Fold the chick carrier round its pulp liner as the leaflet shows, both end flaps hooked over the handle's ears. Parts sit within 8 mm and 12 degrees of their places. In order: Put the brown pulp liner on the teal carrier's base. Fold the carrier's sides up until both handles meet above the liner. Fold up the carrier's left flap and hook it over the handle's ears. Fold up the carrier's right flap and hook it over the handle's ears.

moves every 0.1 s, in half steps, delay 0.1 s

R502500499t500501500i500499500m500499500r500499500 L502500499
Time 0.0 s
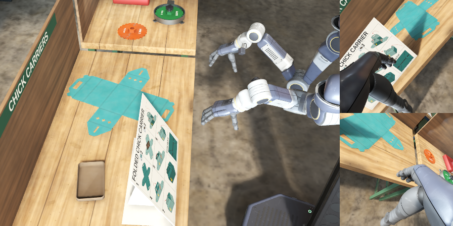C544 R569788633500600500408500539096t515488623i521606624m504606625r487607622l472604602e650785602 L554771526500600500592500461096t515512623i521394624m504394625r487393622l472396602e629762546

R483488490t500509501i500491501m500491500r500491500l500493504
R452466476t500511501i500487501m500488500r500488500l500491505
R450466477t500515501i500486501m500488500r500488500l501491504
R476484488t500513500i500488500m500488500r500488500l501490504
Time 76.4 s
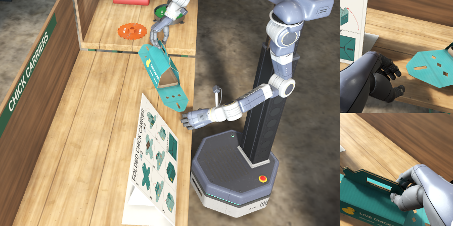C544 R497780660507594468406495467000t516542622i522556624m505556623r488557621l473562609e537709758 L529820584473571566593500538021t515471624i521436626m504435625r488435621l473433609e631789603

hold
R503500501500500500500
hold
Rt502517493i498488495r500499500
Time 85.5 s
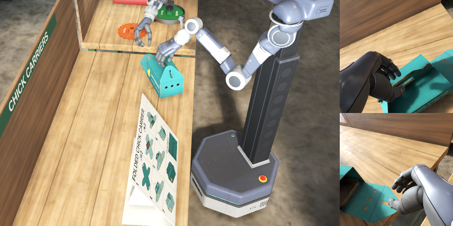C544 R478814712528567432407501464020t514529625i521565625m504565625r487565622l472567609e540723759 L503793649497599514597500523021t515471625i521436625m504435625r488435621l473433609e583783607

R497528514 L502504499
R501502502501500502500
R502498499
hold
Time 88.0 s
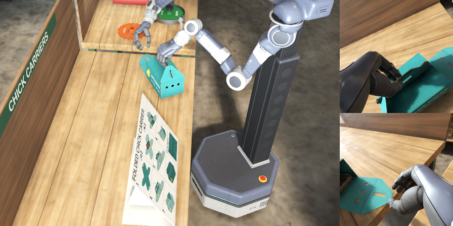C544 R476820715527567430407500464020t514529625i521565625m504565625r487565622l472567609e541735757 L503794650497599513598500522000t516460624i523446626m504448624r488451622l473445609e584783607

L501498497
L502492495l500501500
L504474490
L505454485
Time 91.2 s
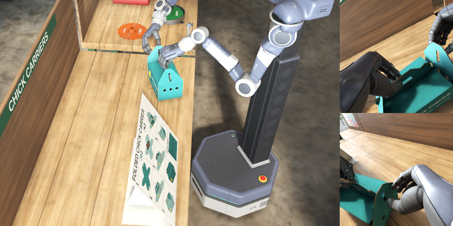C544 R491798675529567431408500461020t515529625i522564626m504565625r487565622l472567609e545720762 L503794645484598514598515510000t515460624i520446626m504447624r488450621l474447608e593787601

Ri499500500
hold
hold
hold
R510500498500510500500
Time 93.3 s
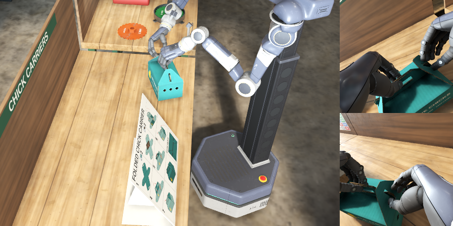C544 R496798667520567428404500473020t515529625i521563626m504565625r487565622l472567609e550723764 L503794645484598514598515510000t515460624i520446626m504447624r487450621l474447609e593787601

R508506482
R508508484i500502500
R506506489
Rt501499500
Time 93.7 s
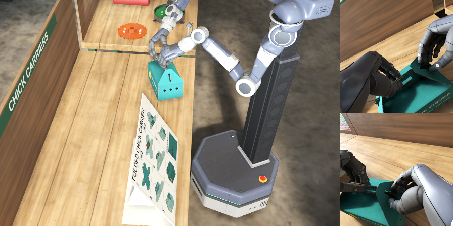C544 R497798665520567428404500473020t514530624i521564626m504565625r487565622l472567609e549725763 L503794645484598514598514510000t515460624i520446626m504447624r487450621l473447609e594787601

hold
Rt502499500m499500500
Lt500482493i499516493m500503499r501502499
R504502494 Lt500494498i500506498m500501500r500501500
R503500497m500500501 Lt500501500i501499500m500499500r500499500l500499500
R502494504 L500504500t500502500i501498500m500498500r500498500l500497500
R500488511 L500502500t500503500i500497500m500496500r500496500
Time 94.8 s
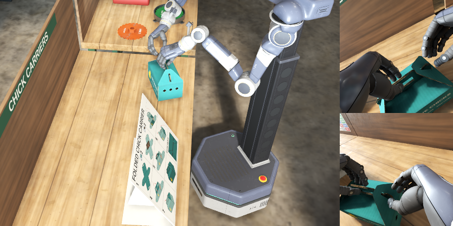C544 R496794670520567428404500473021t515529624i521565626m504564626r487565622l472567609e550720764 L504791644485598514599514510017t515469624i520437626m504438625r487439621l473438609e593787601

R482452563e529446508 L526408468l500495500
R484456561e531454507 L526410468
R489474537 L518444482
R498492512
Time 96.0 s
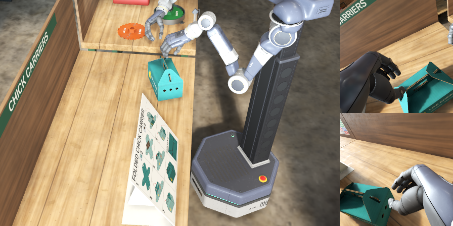C544 R492784683520567428404500473021t515529624i521565626m504564626r487565622l472567609e557707766 L509772637485598514598514510027t515474624i521432625m504433625r487432621l472430609e585784603

hold
hold
hold
hold
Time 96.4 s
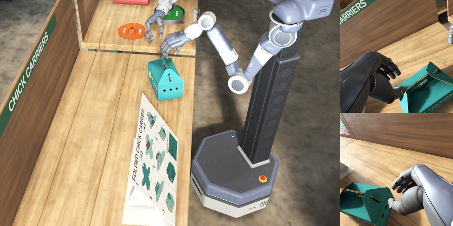C544 R492784683520567428404500473021t515529624i521565626m504564626r487565622l472567609e557707766 L509772637485598514598514510027t515474624i521432625m504433625r487432621l472430609e585784603

done
